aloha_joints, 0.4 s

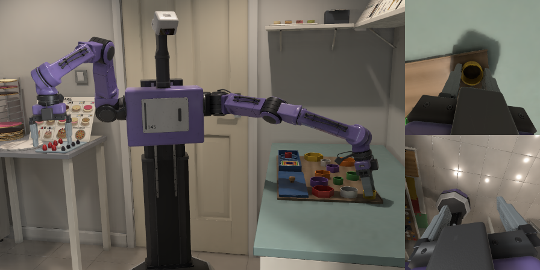R joints 152 -3 -27 85 40 -85 -3, 521 -389 1064, 0 0 -100, 0 -100 0, 94. L joints 93 34 -50 29 71 -69 14, 527 726 817, 15 19 -97, 79 -61 0, 43. Torso joints 691. Camera 1881 -90 1344, -97 14 -20, 14 99 -2
[1.621, 0.595, -0.867, 0.513, 1.245, -1.212, 0.247, 0.45, 2.658, -0.052, -0.463, 1.483, 0.694, -1.482, -0.053, 1.00, 0.691]

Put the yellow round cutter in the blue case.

[1.745, 0.553, -0.906, 0.631, 1.216, -1.225, 0.212, 0.35, 2.659, -0.051, -0.464, 1.485, 0.694, -1.481, -0.055, 1.00, 0.691]
